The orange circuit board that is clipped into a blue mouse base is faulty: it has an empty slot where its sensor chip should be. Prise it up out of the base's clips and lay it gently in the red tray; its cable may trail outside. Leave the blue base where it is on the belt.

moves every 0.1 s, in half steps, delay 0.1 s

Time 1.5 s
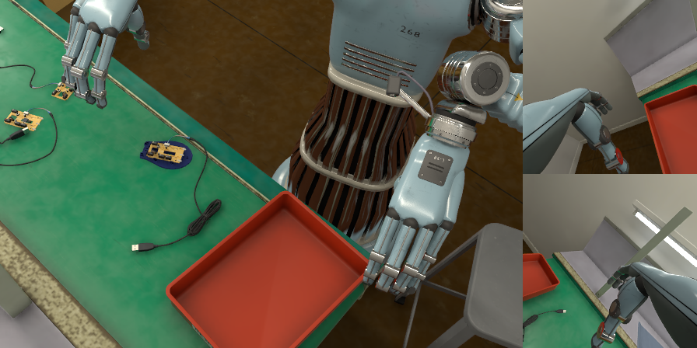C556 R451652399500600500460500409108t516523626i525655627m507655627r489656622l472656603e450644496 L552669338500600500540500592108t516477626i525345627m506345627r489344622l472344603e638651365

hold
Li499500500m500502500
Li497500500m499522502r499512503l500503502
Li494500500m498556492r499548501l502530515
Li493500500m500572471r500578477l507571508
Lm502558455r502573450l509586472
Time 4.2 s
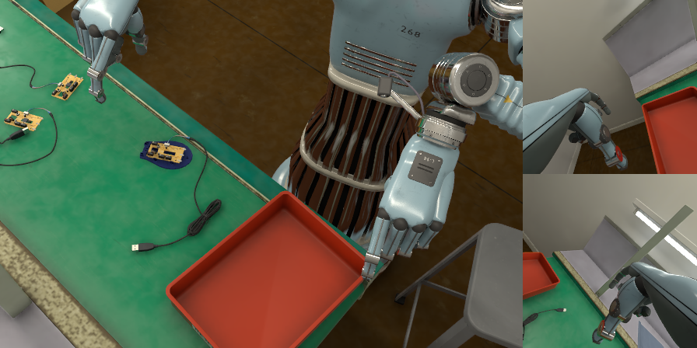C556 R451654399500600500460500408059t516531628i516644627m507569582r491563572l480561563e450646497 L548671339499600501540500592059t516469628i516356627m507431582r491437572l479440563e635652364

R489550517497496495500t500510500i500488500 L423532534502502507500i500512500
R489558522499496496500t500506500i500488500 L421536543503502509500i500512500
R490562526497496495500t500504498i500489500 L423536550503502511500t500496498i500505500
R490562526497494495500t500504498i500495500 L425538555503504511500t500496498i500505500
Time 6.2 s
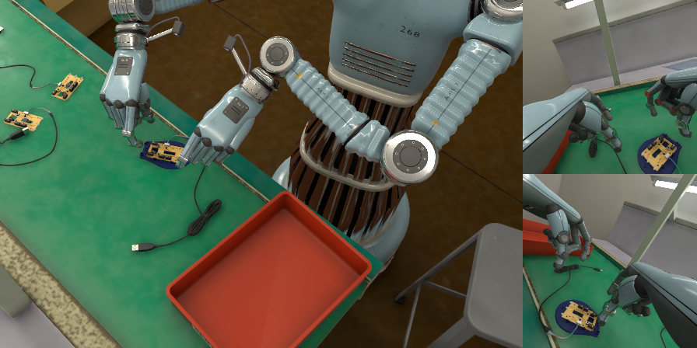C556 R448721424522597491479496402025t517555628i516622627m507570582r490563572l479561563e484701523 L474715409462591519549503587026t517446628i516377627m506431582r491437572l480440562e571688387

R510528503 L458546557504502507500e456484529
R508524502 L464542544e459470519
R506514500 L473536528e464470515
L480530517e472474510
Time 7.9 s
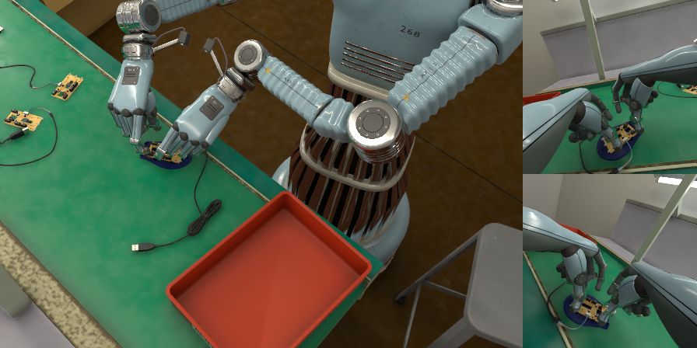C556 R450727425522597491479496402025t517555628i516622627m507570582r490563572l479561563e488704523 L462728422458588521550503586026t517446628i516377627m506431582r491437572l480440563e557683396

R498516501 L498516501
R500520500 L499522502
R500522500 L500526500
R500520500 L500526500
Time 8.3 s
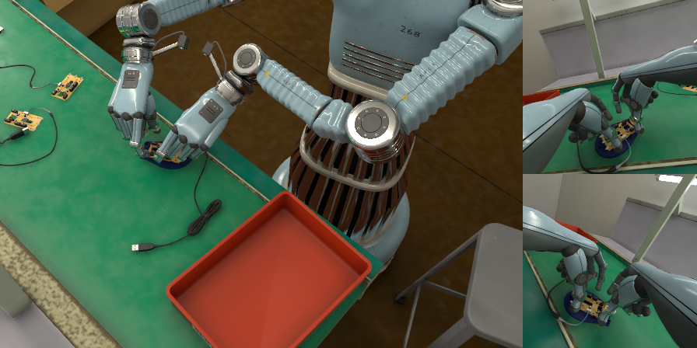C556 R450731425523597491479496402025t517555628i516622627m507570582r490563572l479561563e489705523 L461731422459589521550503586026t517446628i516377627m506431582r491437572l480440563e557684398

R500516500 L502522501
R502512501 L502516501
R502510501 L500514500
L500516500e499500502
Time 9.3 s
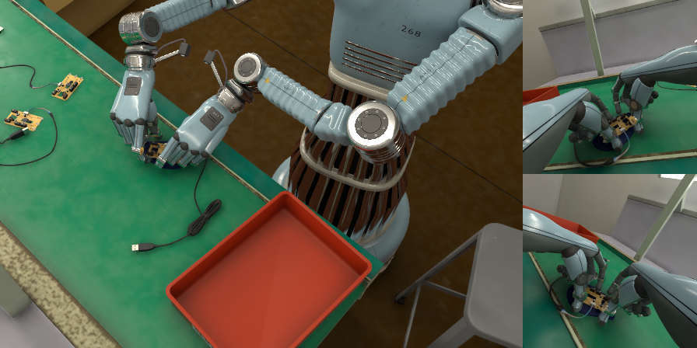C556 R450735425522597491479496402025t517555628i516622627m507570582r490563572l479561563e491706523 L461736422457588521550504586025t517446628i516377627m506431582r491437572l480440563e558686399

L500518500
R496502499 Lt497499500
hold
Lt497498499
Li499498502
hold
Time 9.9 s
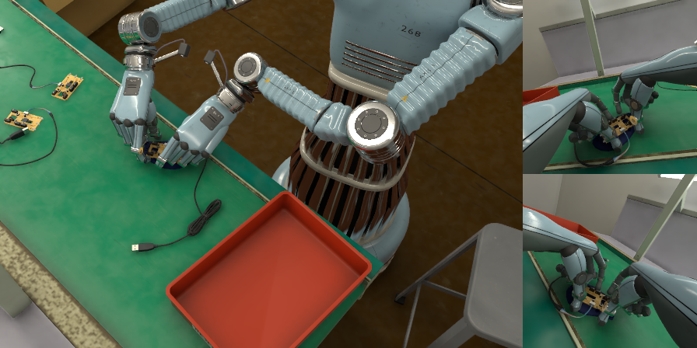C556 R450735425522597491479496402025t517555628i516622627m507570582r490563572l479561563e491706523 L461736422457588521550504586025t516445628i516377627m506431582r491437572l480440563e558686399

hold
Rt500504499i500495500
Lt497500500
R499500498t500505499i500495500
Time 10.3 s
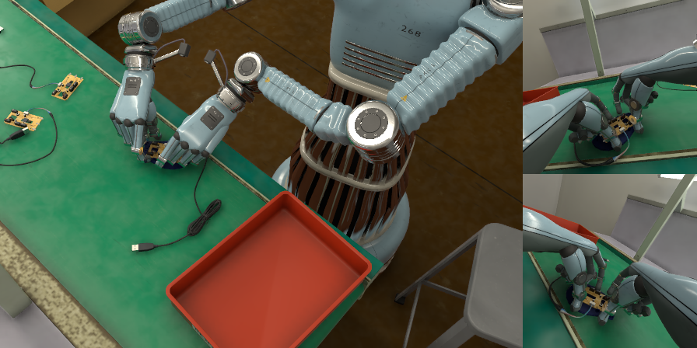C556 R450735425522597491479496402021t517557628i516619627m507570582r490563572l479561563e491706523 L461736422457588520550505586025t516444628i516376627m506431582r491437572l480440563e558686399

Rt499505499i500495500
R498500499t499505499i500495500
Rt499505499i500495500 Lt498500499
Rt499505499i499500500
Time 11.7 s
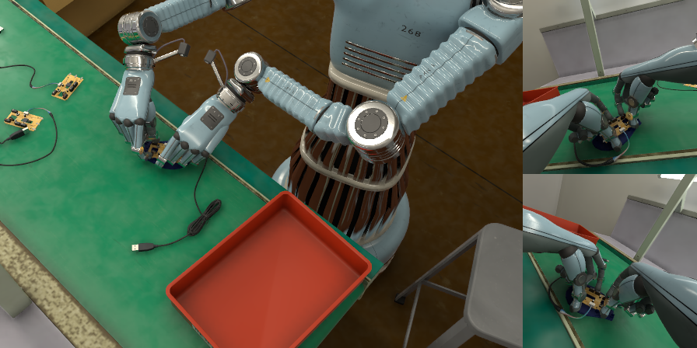C556 R450735425522597491479496402007t517567626i516612627m507570579r491562564l479561556e490706522 L461736422457588520550505586025t516445628i516376627m506431582r491437572l480440563e558686399

Rr499500497l500501497
hold
Rm501499496r499501498l500501498
hold
Rr500502498 Li499498501
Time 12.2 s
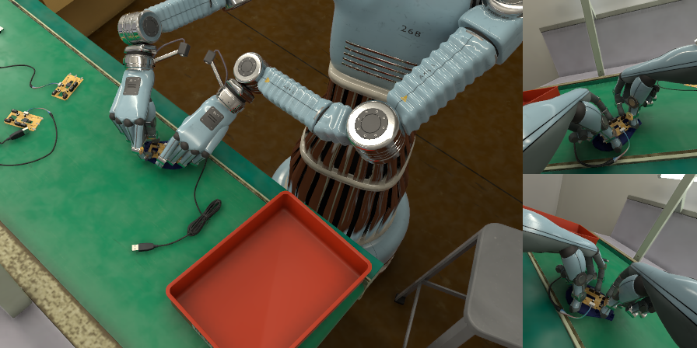C556 R450735425522597491479496402007t517567626i516612627m507569578r490562559l478563552e490706523 L461736422457588520550504586026t516446628i516377627m506431582r491437572l480440563e558686399

Lt497500499
hold
Rr499502499l501500499
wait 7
R500500500
hold
Li499498502
R498500499 Lt497502500
Lt498502500
hold
hold
hold
hold
Li500497501
R498498499
R500496500 Lt498500499
hold
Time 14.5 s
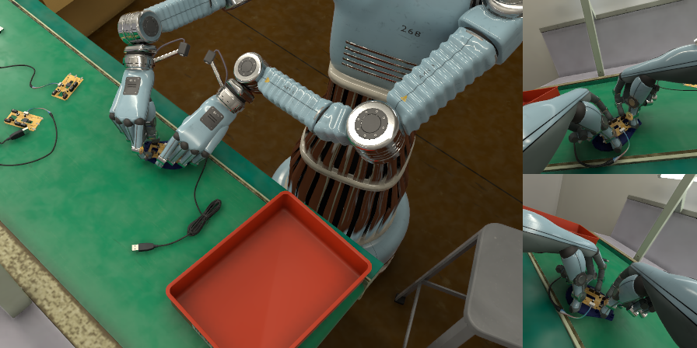C556 R450735425522597491479496402007t517567626i516612627m507569578r490565558l478563551e490706523 L461736422457588520550505586026t516446628i517376627m506431582r491437572l480440563e558686399

R498496499
R498494499
Rt499511498 Li499499501
R500500500501500498500m500499496
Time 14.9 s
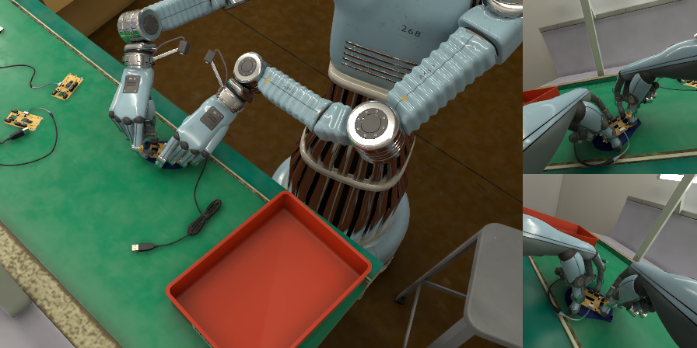C556 R450733425522597491479495402000t518572626i517608627m507569577r490565558l478563551e490706523 L461736422457588521550504586025t516445628i517376627m506431582r491437572l480440563e558686399

Rt499505499i502489498m500499496
R501500504
Ri501490498m501499496
Rm501499496 L501518498
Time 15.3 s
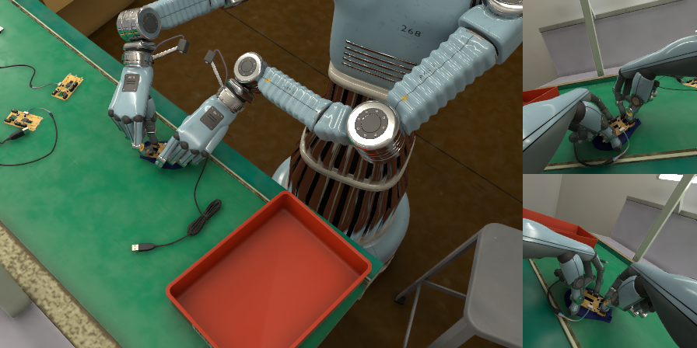C556 R450733425523597491479496402000t519577626i518603626m506568575r490565558l478563551e490705523 L461736422457588521550504586025t516445628i516375627m506431582r491437572l480440563e558686399

R500504500m501500496 Li499500502
Rm501500496 Lt498502500
Rm501500496
R500500500m500500496 Li499500501
R500496500
R500494500m500500496
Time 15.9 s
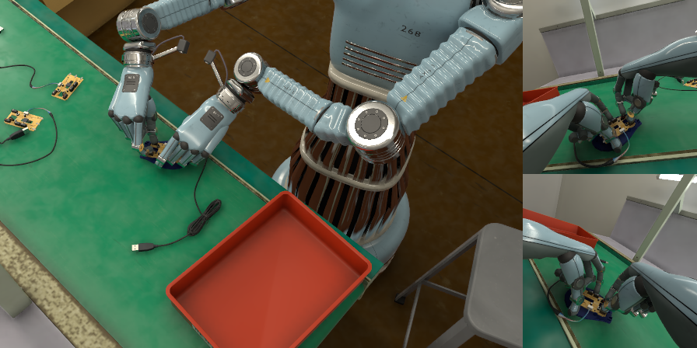C556 R450733425523597491479496402000t518576626i517603626m507568570r490565558l478563551e490705523 L461736422457588520550505586026t516446628i516377628m506431582r491437572l480440563e558686399

hold
Rt499507499i501490499
Rt499510497
Rt499502501i500499503m500499514r500498514l502498512 Lt498500500
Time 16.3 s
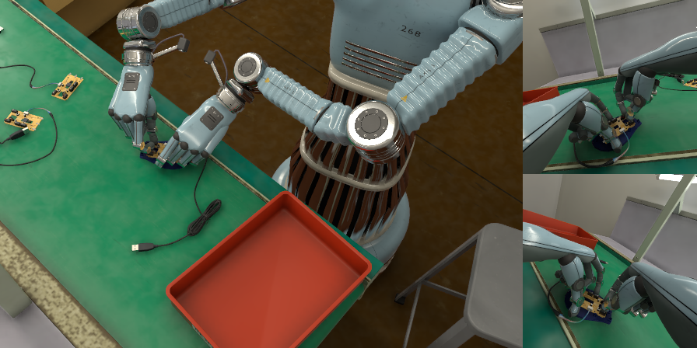C556 R450732425523597491479496402000t518578625i518594625m507570568r490565558l478563551e489705523 L461736422457588520550505586026t516446628i516377628m506431582r491437572l480440563e558686399

hold
Rt498498501
Rt498502499 Lt498499500
Rt498506498i500497499m500498506 L498500499500500500500
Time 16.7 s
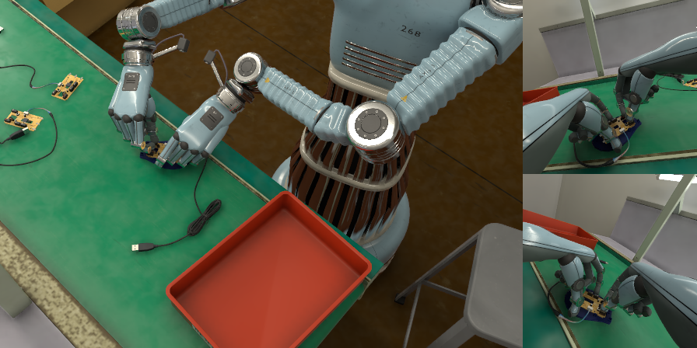C556 R450732425523597491479496402000t519577627i518595628m507570575r490563571l479560562e489705523 L461736422457588521550505586026t516446628i516376628m506431582r491437572l480440563e558686399

Rt498511496i501492497m500498502r500500497l501500497 Lt498499499
Rt498514495i502487496m501498498r500500496l501500496 Li499500500
Ri502488496m500499496r500500496 Li500501499
Ri502489496m500499496r500500496l501500496 Lt499500500
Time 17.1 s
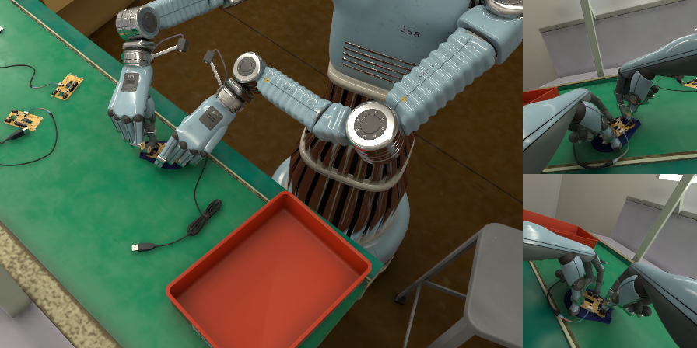C556 R450732425523597491479496402000t519580626i519592627m506570575r490563569l479560560e489705523 L461735422457588521550505586025t515445628i515376628m506431582r491437572l480440563e558686399

Rt498510496i502491497m499499497l501500498 Li501501499
Rt498499499i500503500m500498500r500500501l501500500 L502504499
Rt498485502i498521502m499499502r500500503l501500502
Rt498479501i497529501m499498507l500500502 L502506501t499500499
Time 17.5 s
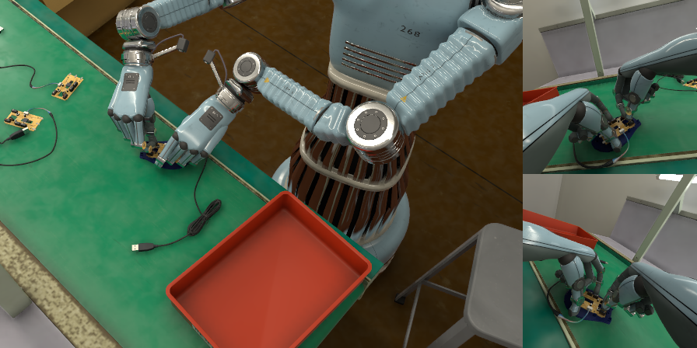C556 R450732425523597491479496402000t518581626i520593627m506571573r491562566l479560558e489705523 L461736422457588521550504586025t516445628i516377627m506431582r491437572l480440563e558686399

Rt499482501i498525500m500500504r500500503l500500502 L502508501501500498500
Rt500489501i499512499m501499505r500500503l501500502 L502508501
Ri500503500m501499503l501500502 L501510498t499502500
Rt500493499r500501502l501500502 L501512498i500500501
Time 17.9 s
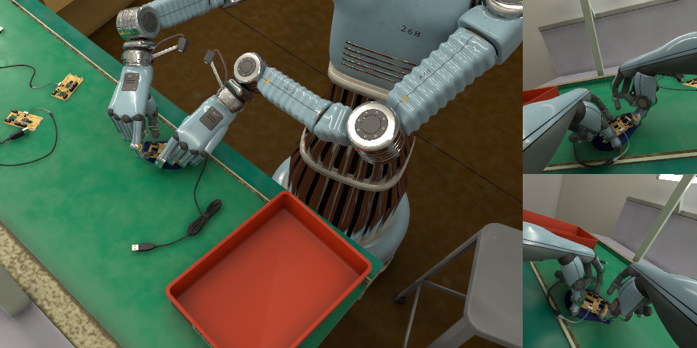C556 R450732425523597491479496402020t516559629i517622628m506570579r491562570l479560561e489705523 L461736422457588521551504586024t516444628i516376627m506431582r491437572l480440563e558686399

Rt500501498i500499500 L502514501501500498500i500500501
R500502500t500501499 L502516501
Li499500501
R500504500t499501500 L502518501
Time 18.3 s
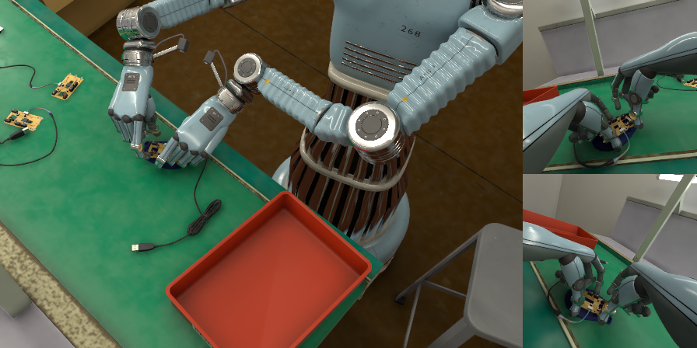C556 R450732425523597491479496402023t517556628i517622628m506569582r491563572l480560563e489705523 L461736422457588521551504586025t517445628i517377627m506431582r491437572l480440563e558686399

R498506499m501499500
R498508499 L502518501501500496500
R498510499
R498512499 Li498499502
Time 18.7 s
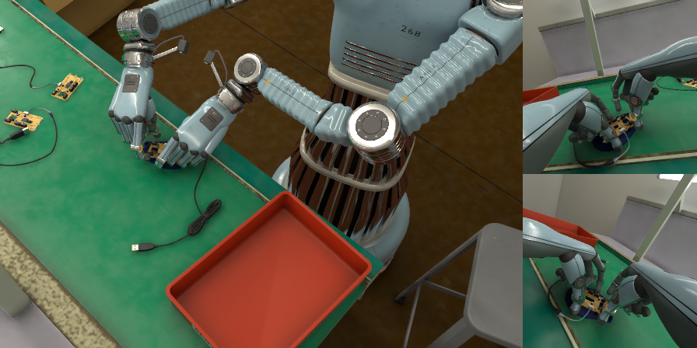C556 R450733425523597491479496402022t516556628i517622628m507569582r491563572l480560563e490705523 L461736422457588521551504586025t517445628i517377627m506431582r491437572l480440563e558687399

R499510498
R501508498
R500506500
Lt498501499
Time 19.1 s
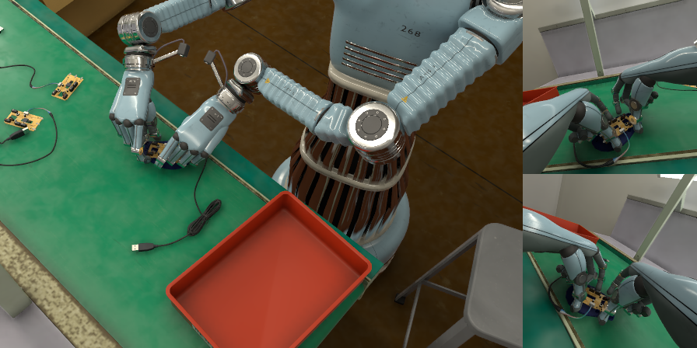C556 R450735425523597491479496402022t516556628i517622628m507569582r491563572l480560563e490706522 L461736422457588521551504586025t517445628i516377627m506431582r491437572l480440563e558687399

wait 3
Lt498503499
Ri499499500
R499500498
hold
hold
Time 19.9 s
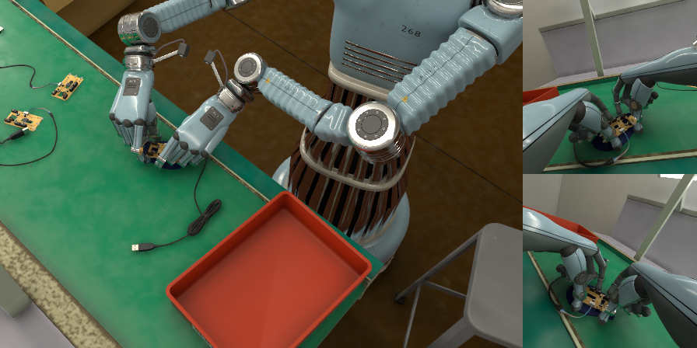C556 R450735425523597491479496402022t516556628i516621628m507569582r491563572l480560563e490706522 L461736422457588521551505586024t516444628i516376627m506431582r491437572l480440563e558687399

Ri500498500 Lt498504500
Rt499503500i500495500 Lt497504500
hold
Ri500495500
Ri500495500
Ri500495499
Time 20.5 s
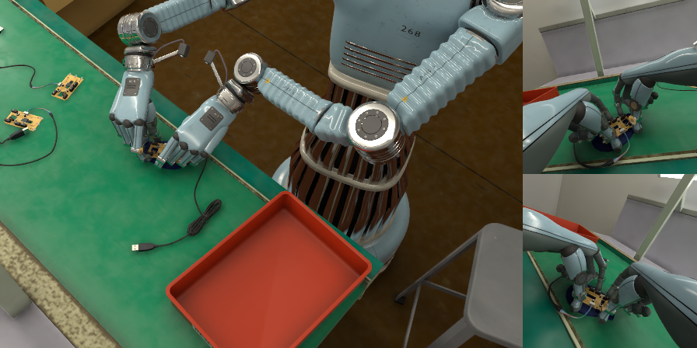C556 R450735425523597491479496402018t517558628i516616628m507569582r491563572l480560563e490706522 L461736422457588521551504586025t516446628i516377628m506431582r491437572l480440563e558687399

Rt499497500i501499500 Lt498502499
Rt499499500i501497500m500499498r499500498l500500499 L502520501i499498501
Ri501498500m500499496r500500496l501500497
Rm500498495l501500496
Rr500500496
Rm501498495r499500497l500500497 Li499498501
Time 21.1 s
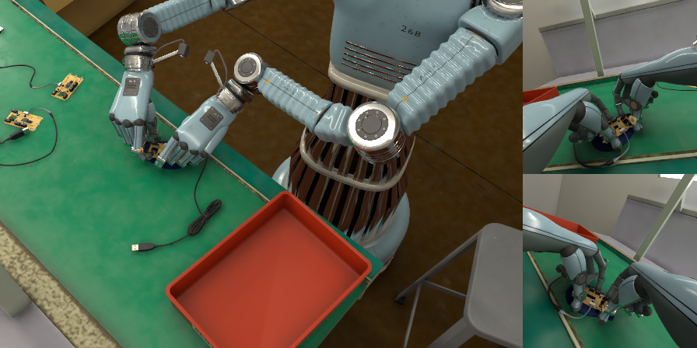C556 R450735425523597491479496402017t516557628i516613628m506568580r491563568l480560559e490706522 L461736422457588521551504586025t516445628i516377627m506431582r491437572l480440563e558687399

Rr499500497l500501498
Rl500501498
Rr500501498
hold
hold
hold
hold
hold
hold
hold
hold
hold
Li499498501
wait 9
Li498497501
hold
hold
Rt499500499
hold
hold
Li499498501
hold
hold
Rm500500497
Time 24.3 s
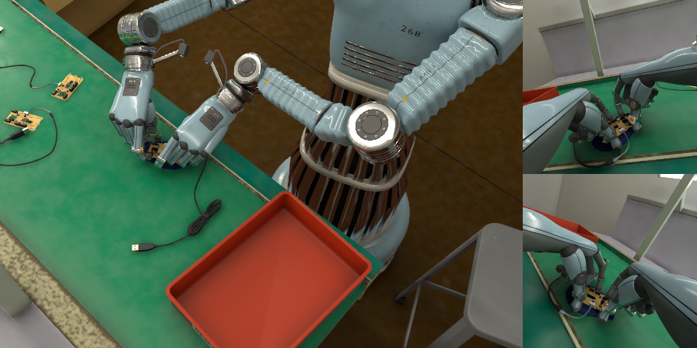C556 R450735425523597491479496402017t517557628i516613628m506568578r491563564l479562556e490706522 L461736422457588521551504586025t516445628i516376627m506431582r491437572l480440563e558687399

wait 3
Rm500500497
Li499498502
Rt499499499
Lt498504500
hold
Rm500500498 Li499497501
Rt499500499i500496500
Lt498502499
Rt500499499
Rt500500499i501494499
Rt500502499i501491498
Rt499502499i501490498
Rt499503499i501489498m501499498 Li499497501
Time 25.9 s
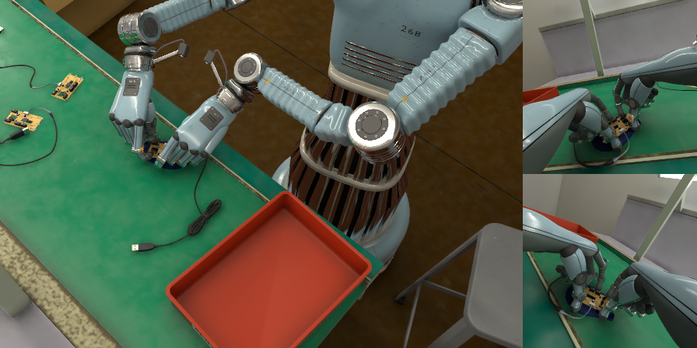C556 R450735424523597491479496402010t517563627i516611627m506569576r491563564l479562556e490706522 L461736422457588521551504586025t516445628i516377627m506431582r491437572l480440563e558687399

R500500500t499504500i501488499
Rt499505500
Rt499506500i502488498m501499497
R499500502i502487498l501500499
Rt499507499r500500499
Rt499508499i502486497
Rm501500496r499501498l501500499
Rt499509499i503485497
hold
Rt499510499i503483497r500500499l501500499 Li498496501
hold
R499500502t499510499i503481496r500501498l500500499
hold
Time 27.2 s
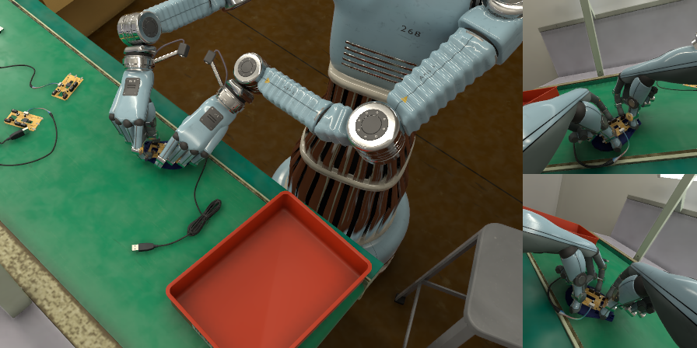C556 R450735424523597491479496402008t517565627i516610628m506568575r491564561l479562554e490706522 L461736422457588521551504586025t516445628i516376627m506431582r491437572l480440563e558687399

Rt499511498i503480495l500500499
R499498502
Rt499512498i503479495r499500498l501500498 Lt499503500
R499496502
R499494502t499513498i504477494m501499496
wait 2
R500492500
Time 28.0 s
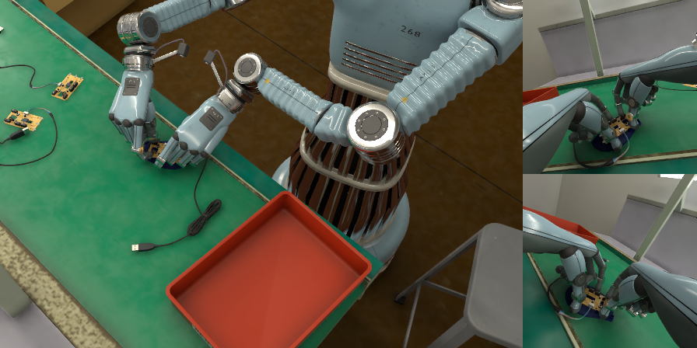C556 R450735424523597491479496402008t517565627i516610628m506568575r490564559l479562552e490706522 L461736422457588521551504586026t516446628i516377627m506431582r491437572l480440563e558687399

Rt499514498r500501499l500501499
hold
Lt499502499
R499500502
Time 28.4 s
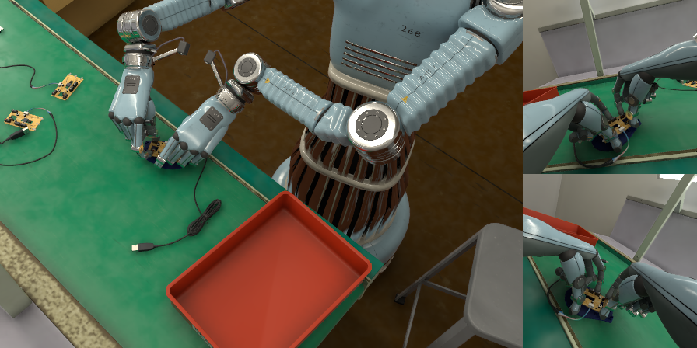C556 R450734425523597491479496402008t518564627i517610628m506568575r490564558l478563551e490706523 L461736422457588521551504586026t516446628i516377627m506431582r491437572l480440563e558686399

hold
Li499496502
hold
Lt498503500i499497502
hold
R498500499
